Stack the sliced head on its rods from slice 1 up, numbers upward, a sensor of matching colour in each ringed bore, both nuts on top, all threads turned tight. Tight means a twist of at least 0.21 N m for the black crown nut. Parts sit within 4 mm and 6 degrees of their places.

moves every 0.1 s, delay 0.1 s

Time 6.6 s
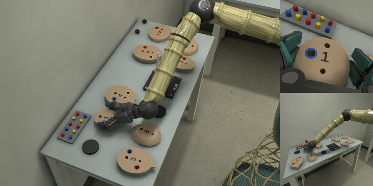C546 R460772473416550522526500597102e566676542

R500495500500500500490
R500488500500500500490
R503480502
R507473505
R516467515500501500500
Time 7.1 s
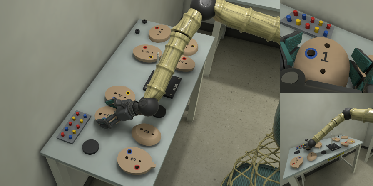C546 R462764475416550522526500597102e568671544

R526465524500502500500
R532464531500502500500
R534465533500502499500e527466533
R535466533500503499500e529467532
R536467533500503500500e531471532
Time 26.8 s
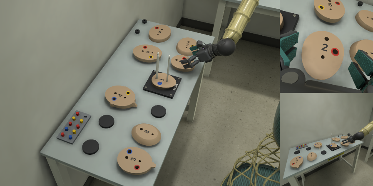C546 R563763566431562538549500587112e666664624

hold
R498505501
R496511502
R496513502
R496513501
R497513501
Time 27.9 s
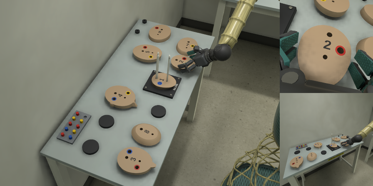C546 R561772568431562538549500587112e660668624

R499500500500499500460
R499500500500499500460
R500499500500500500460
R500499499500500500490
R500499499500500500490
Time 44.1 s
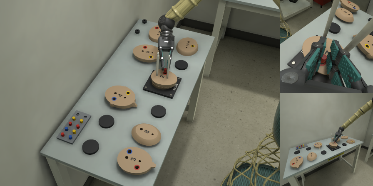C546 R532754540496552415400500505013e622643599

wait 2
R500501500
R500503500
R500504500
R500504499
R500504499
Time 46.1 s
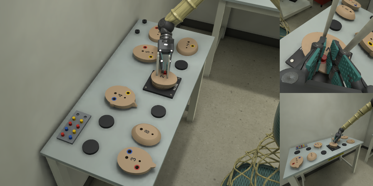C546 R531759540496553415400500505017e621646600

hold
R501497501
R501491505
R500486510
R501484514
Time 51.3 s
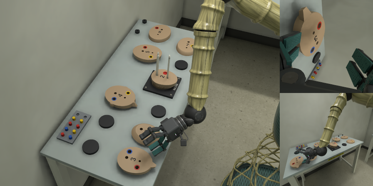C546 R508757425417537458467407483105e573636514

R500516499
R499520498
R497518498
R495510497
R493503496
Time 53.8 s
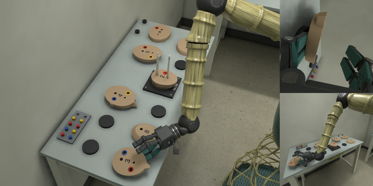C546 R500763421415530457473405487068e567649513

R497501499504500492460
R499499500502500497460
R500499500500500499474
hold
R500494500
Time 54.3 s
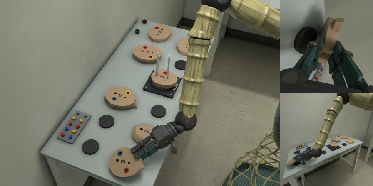C546 R499763420418540459464408483023e569642509

R501488500
R501481501
R503475505500500501500
R508473520e515475517
R514472536499500502500e518474533
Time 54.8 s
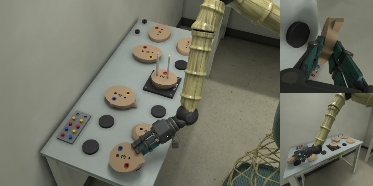C546 R501753424418540459464409482023e575632513

R518472546498500504500
R519475551497500506500
R519477552497501507500
R520478553496501508500
R520478553496501509500e526499557
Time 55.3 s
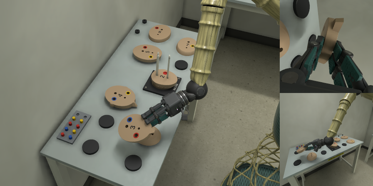C546 R511739451414530458473405487023e586626543

R520479554496501509500
R520480553496501509500
R521481553495501509500
R521482554495501509500e538508556
R521482555496501509500e543508553
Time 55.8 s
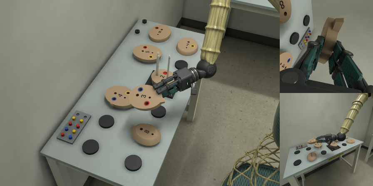C546 R523728481410512457488401495023e605627574

R521483554496501508500
R521485555496502507500
R521486556497502506500
R521487555498501504500e562507542
R522488555e567506537
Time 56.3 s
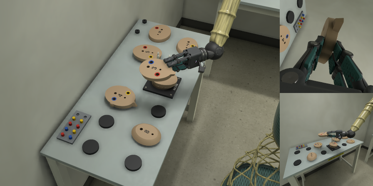C546 R535720512409500459499400501023e636632601

R522491556e570510534
R521497554e566516530
R518504549e557520525
R512511534
R507514518
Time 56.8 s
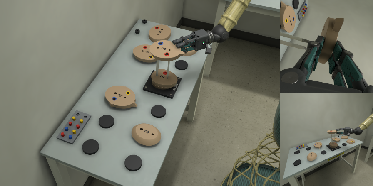C546 R545720538409500458500400501023e668640616

R502509507
R500503502
R500500500500500501500
hold
hold
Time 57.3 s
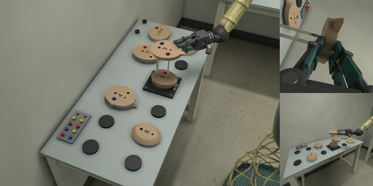C546 R545723540409499459500400501023e669642617

R499501499499500503500
R499503500498499506500
R499505501497498506500
R499504501497499505500
R499501499498500504500
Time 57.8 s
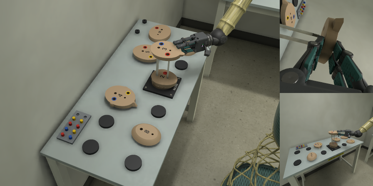C546 R545725540410491458508400505023e666649619

hold
R500499499
hold
hold
hold
hold
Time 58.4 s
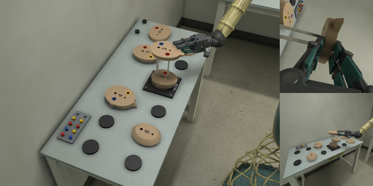C546 R545725540410490458509401505023e666649619

R501499498
hold
R500499499
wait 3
R499501500500499500500
R499503500
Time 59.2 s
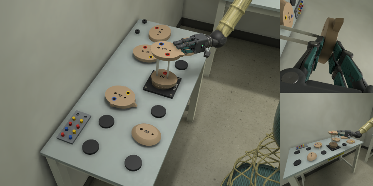C546 R545725540410490457509401505023e665649619

R500504500
R500504499
R500504499
R500505499
R500505499
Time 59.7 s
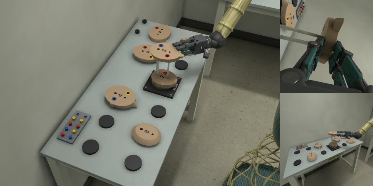C546 R544728540410490457508400505023e664650620

R500503499
hold
hold
R501505500500500501500
R500512500
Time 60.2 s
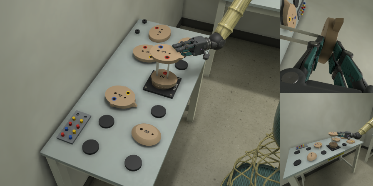C546 R544729540410490457508400505023e663651620

R500516500
R500519499
R501526499
R501533499
R500536500
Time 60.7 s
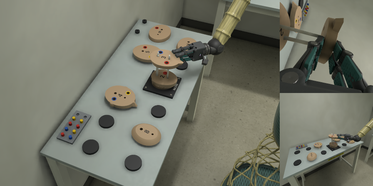C546 R545740540410490457509401505023e656657620

R500535500
R501528499
R501520499
R500514499
R500510499
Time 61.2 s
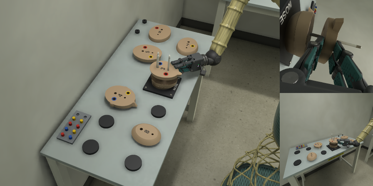C546 R545757540410490457509401505023e645669620

R500505499
hold
hold
R501500499500500500510
R501500500500500500503
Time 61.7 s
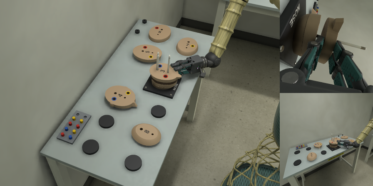C546 R545760540410491457508400505023e644669619

R501499500500500500500
R504499502502500496500
R508499504504500492500
R511499505505501491500
R512499505505500491500
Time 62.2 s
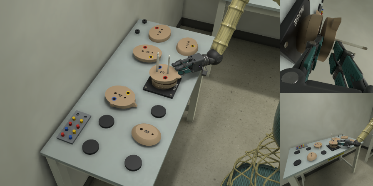C546 R547760542410502457498400500026e648663619

R514497504503500494500
R515493501
R517483492
R514472481
R495473467
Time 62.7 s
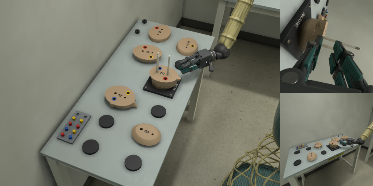C546 R555754541410507457493400498026e657657620

R475480457501501498500
R465490460503503493500
R467494467505506490500e451472468
R471496471506507488500
R471498473505508486500
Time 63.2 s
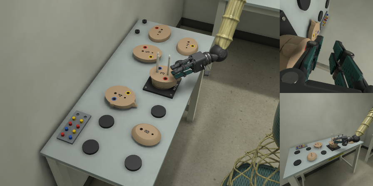C546 R540746520409523465479403492026e633640604

R469499475505509485500
R470500476505509486500
R471500477504509486500
R471501478503510485500
R471501478503511484500
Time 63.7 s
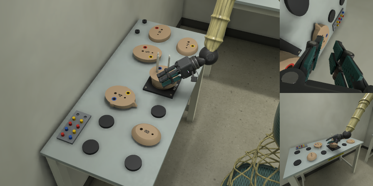C546 R524747507415549482452413491026e610618570

R470500477501512484500
R469501477498513484500
R468502478496513484500
R463502475491514484500
R458503470486515483500
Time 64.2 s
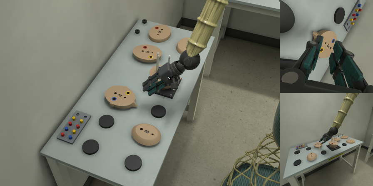C546 R506749494431573496427432511026e599605528

R454503466480513485500
R453503465474510488500
R452506467471507492500
R450507468469504495500
R450507469469501497500
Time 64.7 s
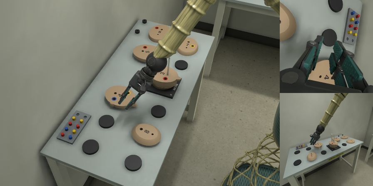C546 R479751473446578468420465549026e586619524

R450507471470499500500e472570557
R450507473472498502500e473576546
R450508474473497503500e474582536
R449510476474496503500
R448512478475496504500
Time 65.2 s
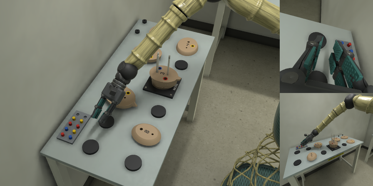C546 R451755457449551431417493556026e570657539

R448514480481497503500
R449517485491499502500
R457516489
R469514496
R482510503
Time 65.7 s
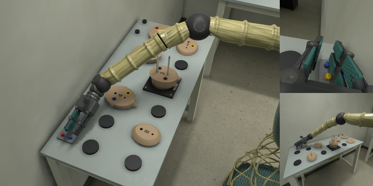C546 R427762448451537421415501553026e560687520

R493506505
hold
hold
hold
hold
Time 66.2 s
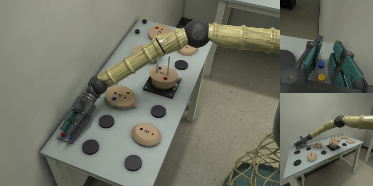C546 R425763449450537422416501554026e559690518

R500501501
R500502501
hold
hold
hold
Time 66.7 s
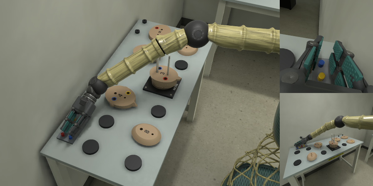C546 R425764449450537422416501554026e559690519

R500505500500500500494
R500511500
R500514500
R500511500
R501507499
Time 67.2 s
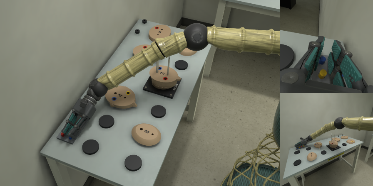C546 R424768450450537422416501554020e559694518

hold
hold
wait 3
R500499500
hold
R500499499
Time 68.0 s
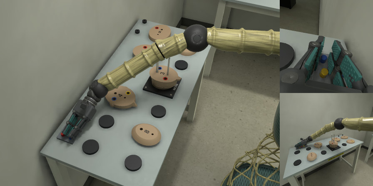C546 R425770449450537422416501554020e559695518

hold
hold
R500499500500500500480
hold
hold
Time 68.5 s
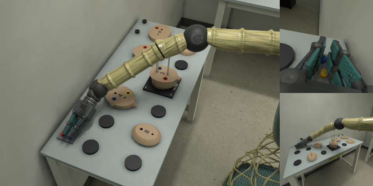C546 R425769449450537422416501554013e559695517

hold
hold
R500494500
R501487501
R504478505
R508472511
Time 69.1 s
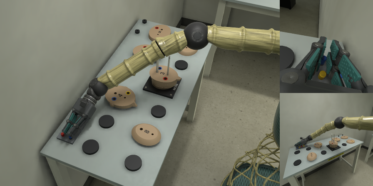C546 R425764450449537422416500555012e559690520

R518471526500500500500
R527475540
R533480548
R534485549
R535488548500498499500
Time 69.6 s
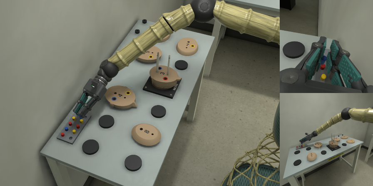C546 R440751471448537423417500556012e569670546

R536489548500497499500
R536491549
R536493549500497500500
R537494548500497500500
R538495548
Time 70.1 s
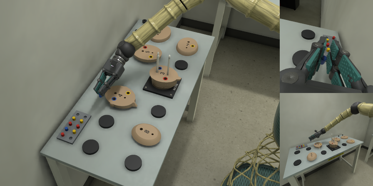C546 R460746497451537421415500553012e584659570

R538496548500498499500
R539496547500497499500
R540497546
R540498546500497500500
R541499546
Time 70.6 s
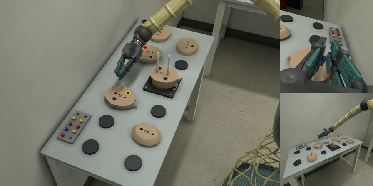C546 R479744520453537420414500551012e599653585

R542499544500498499500
R544500542500497499500e535489522
R546502540e536490521
R549504536
R551505529500498500500
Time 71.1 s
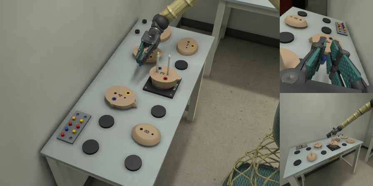C546 R506744545455537418412500548012e624647603

R548507514
R540509499
R527508488
R516507484
R507504489
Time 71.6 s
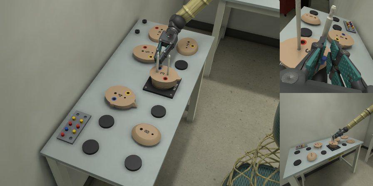C546 R524748546456537418412500547012e637647609

hold
hold
hold
hold
R500502500
R499504500
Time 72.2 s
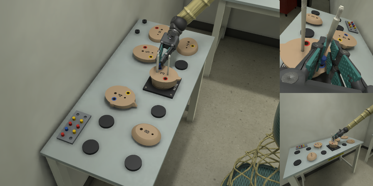C546 R525749544457537418412500547012e638647610

R499505499
R500504499
R500504499
R500504499
R500504499
